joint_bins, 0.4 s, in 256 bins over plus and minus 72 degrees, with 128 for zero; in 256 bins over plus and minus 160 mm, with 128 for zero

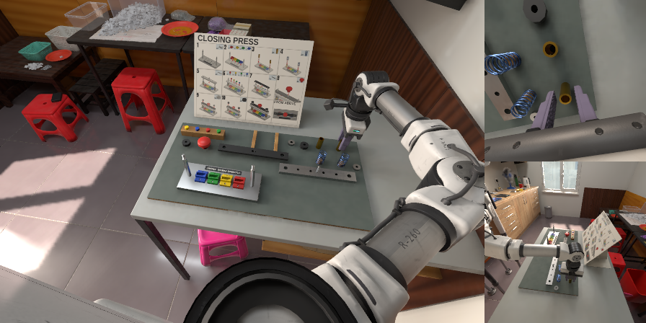R joints 47 91 -98 68 -86 83 -76, 856 -150 846, 0 0 -100, 99 11 0, 31. Torso joints 629. Base. Camera 243 22 1414, 60 18 -78, 29 -96 0

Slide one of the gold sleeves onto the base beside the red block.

128 128 128 128 128 128 128 39 128 128 128 128
